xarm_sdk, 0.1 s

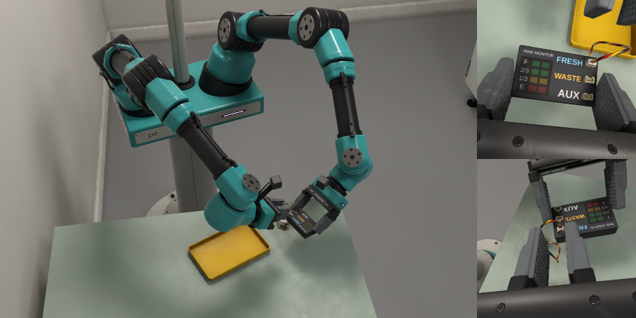R 737 41 139, -17 84 -52, 98 20 0, 20. L 755 110 95, 20 -81 -55, -97 -24 0, 79. Camera 1672 -392 1312, -68 24 -69, 35 93 -3
right.set_servo_cartesian([737.2, 40.7, 139.3, 179.6, -58.6, 101.9])
right.set_gripper_position(180)
left.set_servo_cartesian([755.1, 110.2, 94.6, -179.8, -56.4, -76.2])
left.set_gripper_position(715)

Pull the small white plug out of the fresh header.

right.set_servo_cartesian([738.1, 52.4, 134.2, 179.5, -59.3, 103.9])
left.set_servo_cartesian([753.7, 111.6, 95.5, -179.8, -56.6, -76.7])
left.set_gripper_position(628)
